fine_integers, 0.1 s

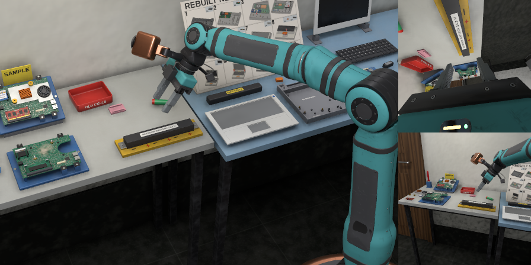R 743 -30 144, 31 46 -83, -83 55 0, 56. Camera -94 1209 1351, 37 -65 -66, -85 -52 4
74333,-3013,14398,-12343,22880,3664,5588

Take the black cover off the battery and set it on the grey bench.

74547,-2760,10979,-12344,22884,3670,5588
